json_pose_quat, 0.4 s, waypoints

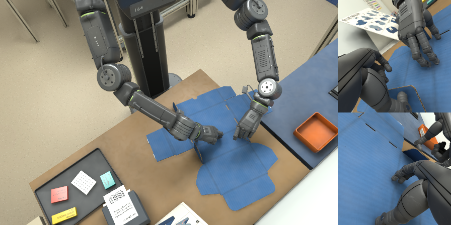R 596 -28 14, 0 1 -100, 27 96 1, 70, tips 13 -1 105, 21 78 105, 5 84 104, -8 34 54, -18 33 49. L 651 73 51, 14 -29 -95, -42 85 -32, 28, tips 17 -12 90, 13 -68 91, 5 -37 62, -8 -34 56, -18 -33 50. Base. Camera 893 -281 938, -45 17 -88, 45 89 -6
{"right": {"position": [0.596, -0.028, 0.014], "rotation": [0.001, 0.138, 0.990, 0.003], "gripper": 0.070, "thumb": [0.013, -0.001, 0.105], "index": [0.021, 0.078, 0.105], "middle": [0.005, 0.084, 0.104], "ring": [-0.008, 0.034, 0.054], "little": [-0.018, 0.033, 0.049]}, "left": {"position": [0.651, 0.073, 0.051], "rotation": [0.036, -0.224, 0.961, -0.158], "gripper": 0.028, "thumb": [0.017, -0.012, 0.090], "index": [0.013, -0.068, 0.091], "middle": [0.005, -0.037, 0.062], "ring": [-0.008, -0.034, 0.056], "little": [-0.018, -0.033, 0.050]}, "base": [0.000, 0.000, 0.000]}

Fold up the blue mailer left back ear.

{"right": {"position": [0.595, -0.030, -0.001], "rotation": [-0.001, 0.139, 0.990, -0.001], "gripper": 0.031, "thumb": [0.013, 0.020, 0.104], "index": [0.019, 0.069, 0.106], "middle": [0.005, 0.070, 0.105], "ring": [-0.008, 0.034, 0.051], "little": [-0.017, 0.033, 0.046]}, "left": {"position": [0.650, 0.043, 0.019], "rotation": [0.038, -0.210, 0.962, -0.170], "gripper": 0.031, "thumb": [0.014, -0.008, 0.090], "ring": [-0.009, -0.034, 0.056], "little": [-0.017, -0.033, 0.050]}}
